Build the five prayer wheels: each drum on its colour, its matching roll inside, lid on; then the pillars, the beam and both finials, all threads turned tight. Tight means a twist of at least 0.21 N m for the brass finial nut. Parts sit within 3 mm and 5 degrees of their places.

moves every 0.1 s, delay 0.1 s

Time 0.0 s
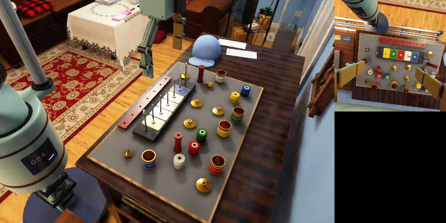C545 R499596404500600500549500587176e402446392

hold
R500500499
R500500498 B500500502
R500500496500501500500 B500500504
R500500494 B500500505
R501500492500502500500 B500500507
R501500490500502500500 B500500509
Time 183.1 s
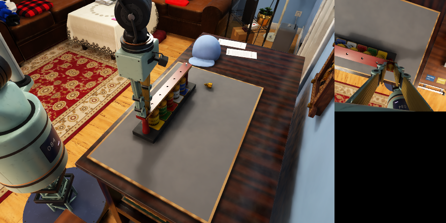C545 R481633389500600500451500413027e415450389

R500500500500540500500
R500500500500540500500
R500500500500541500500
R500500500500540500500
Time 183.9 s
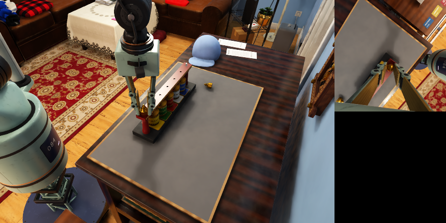C545 R481633389500600500401500516027e415450389

R499500500500540500500
R499500499500540500500
R499500499500540500500
R499500500500541500500
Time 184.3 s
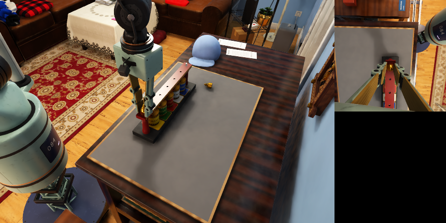C545 R481633389500600500428500570027e415450389

R499500500500541500500
R499500500500540500500
R499500500500540501500
R499500500500541501500
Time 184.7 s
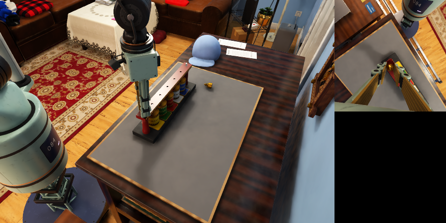C545 R481633389500600500490500599027e415450389

R499500500500541500500
R499499500500540500500
R499499500500540500500
R499499500500540500500
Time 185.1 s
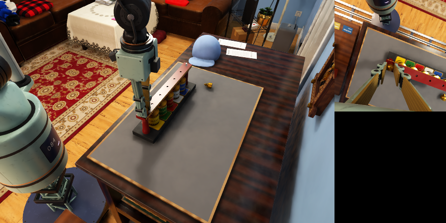C545 R481633389500600500549500587027e415450389

R499499500500541500500
R499499500500541500500
R499499500501540500500
R499499500501540500500
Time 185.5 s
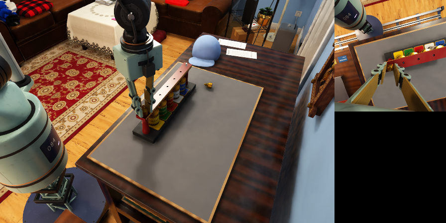C545 R481633389500600500587500550027e415450389

R499499500500541500500
R499499500500540500500
R499499500500540500500
R500499500501540500500
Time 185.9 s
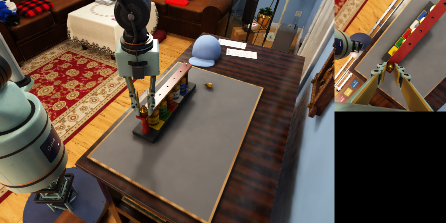C545 R481633389500600500599500483027e415450389

R500499501500541500500
R500499500500541500500
R500499500500540500500
R500499500501540500500
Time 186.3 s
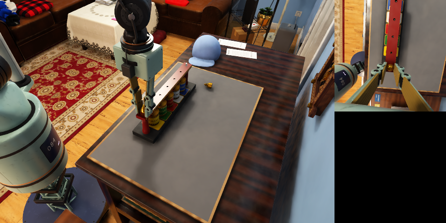C545 R481633389500600499576500435027e416450389

R500499500501541500500
R500499500500541500500
R500499500500535500510
R500499500500519500509
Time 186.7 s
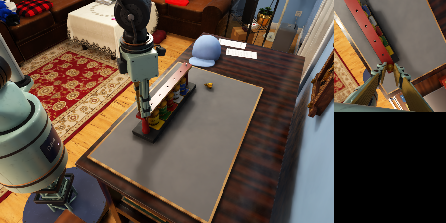C545 R481633389500600500527500404027e416450389

R500499500500499500500
R500499500500478500500
R500500500500464500500
R500500500500459500500
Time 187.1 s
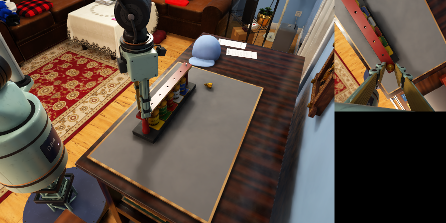C545 R481633389500600500550500413036e415450389

R500500500500458500500
R500500500500459500500
R500500500500459500500
R500500500500459500500
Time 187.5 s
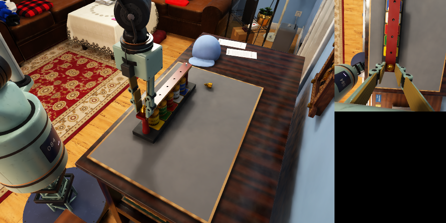C545 R481633389500600500591500459036e415450389

R500500500500459500500
R500500500500459500500
R500500500500459500500
R500500500500459500500
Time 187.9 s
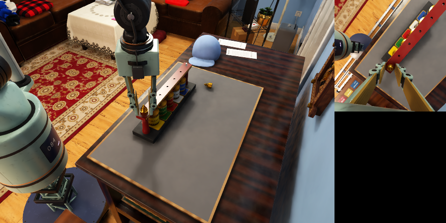C545 R481633389500600500598500520036e415450389

R500500500500459500500
R500500500500459500500
R500500500500459500500
R500500500500459500500
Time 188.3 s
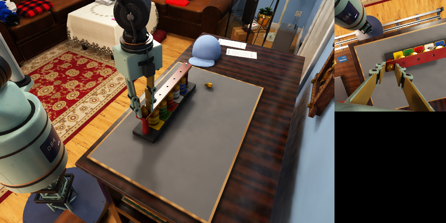C545 R481633389500600500562500579036e415450389

R500500500500459500500
R500500500500459500500
R500500500500459500500
R500500500500459500500
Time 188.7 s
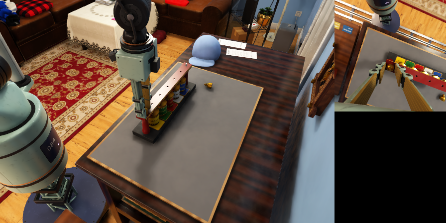C545 R481633389500600501504499600036e415450389

R500500500499459500500
R500500500499459500500
R500500500500459500500
R500500500500460500500
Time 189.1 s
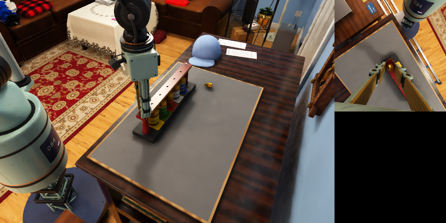C545 R481633389500600500451500587036e415450389

R500500500500459500500
R500500500500459500500
R500500500500459500500
R500500500500459500500
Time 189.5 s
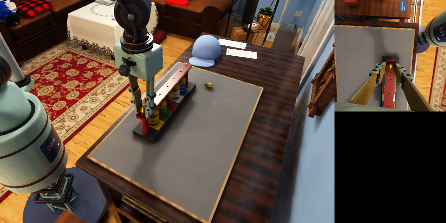C545 R481633389500600500410500543036e415450389

R500500500500459500500
R500500500500459500500
R500500500500459500500
R500500500500459500500
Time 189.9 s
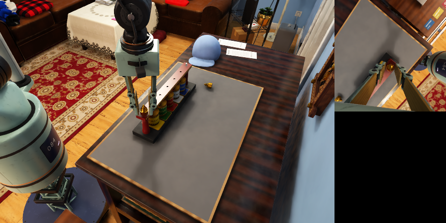C545 R481633389500600500403500474036e415450389

R500500500500459500500
R500500500500459500500
R500500500500467500500
R500500500500482500500
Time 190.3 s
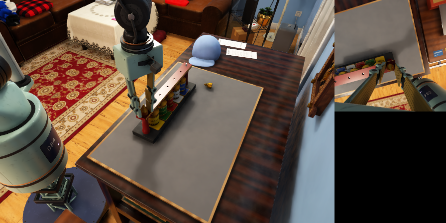C545 R481633389500600500430500429036e415450389

R500500500500494500482
R500500500500498500500
R500500500500499500500
hold
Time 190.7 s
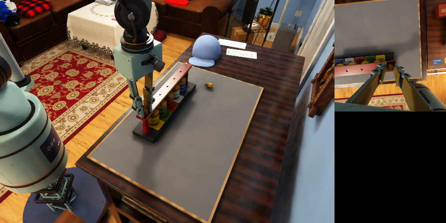C545 R481633389500600500433500426028e415450389

hold
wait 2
R500500500500517500500
R500500500500534500500
R500500500500541500500
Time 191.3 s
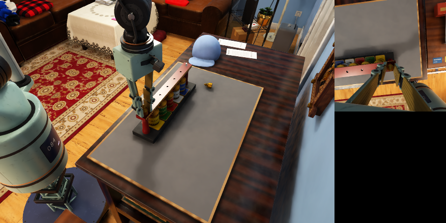C545 R481633389500600500421500439027e415450389

R500500500500541500500
R500500500500541500500
R500500500500541500500
R500500500500541500500
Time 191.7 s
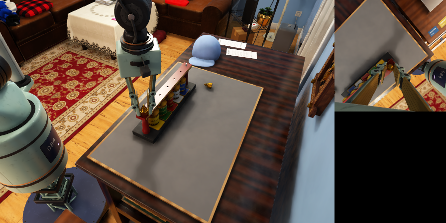C545 R481633389500600500400500497027e415450389

R499500500500541500500
R499500500500541500500
R500500500500541500500
R500500500500540500500
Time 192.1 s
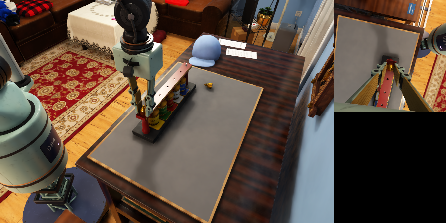C545 R481633389500600500421500562027e415450389

R500500500500541500500
R499500500500541500500
R499500500500541500500
R499500500500541500500
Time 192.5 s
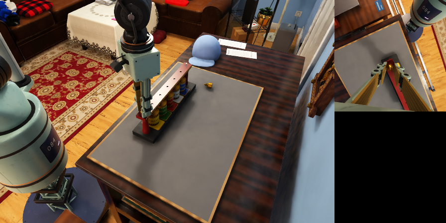C545 R481633389500600500472500596027e415450389

R500500500500541500500
R500500500500541500500
R500500500500541500500
R500500500500540500500
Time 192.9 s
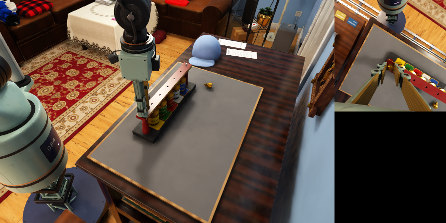C545 R481633389500600500526500597027e415450389

R500500500500541500500
R500500500500541500500
R500500500500541500500
R500500500500541500500
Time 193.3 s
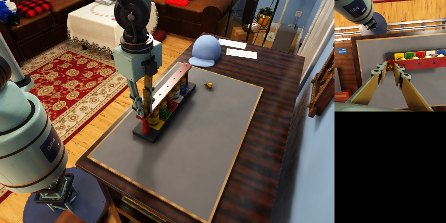C545 R481633389500600500577500564027e415450389

R500500500500541500500
R500499500500540500500
R500499500500541500500
R500499500500541500500
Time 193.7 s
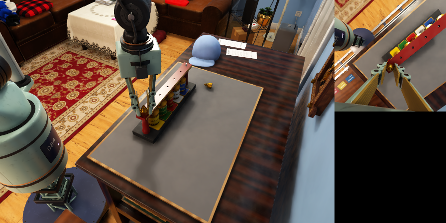C545 R481633389500600500600500499027e415450389

R500499500500536500500
R500499500500528500500
R500499500500519500500
R500499500500511500500
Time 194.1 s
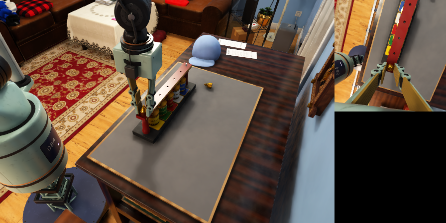C545 R481633389500600500591500460027e416450389

R500499500500506500500
R500499500500505500500
R500499500500505500500
R500499500500505500500
